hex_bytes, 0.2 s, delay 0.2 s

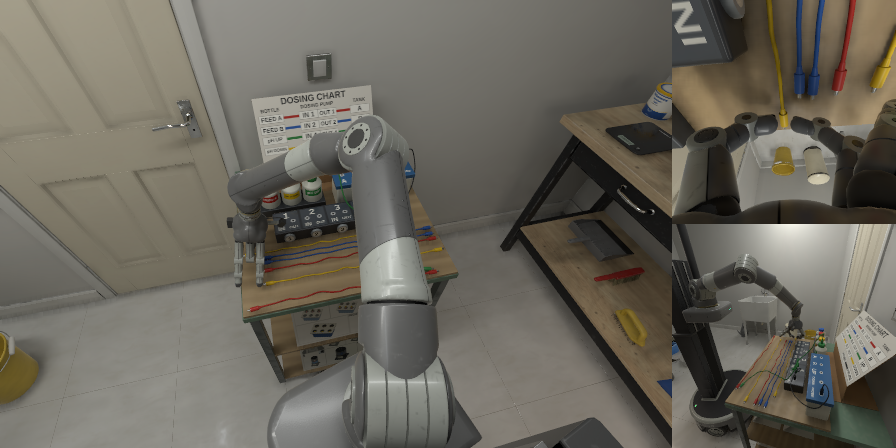R -269 866 606, -15 99 -3, 9 -2 -100, 15, tips 0 -20 158, 30 125 157, 0 18 160, -30 125 157. Base. Head -28 50. Camera 1665, 0 77 64, 100 0 0

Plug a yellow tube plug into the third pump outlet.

80F80483C800800800F4D8008327FF8008008008007C3801800800800800800800800800
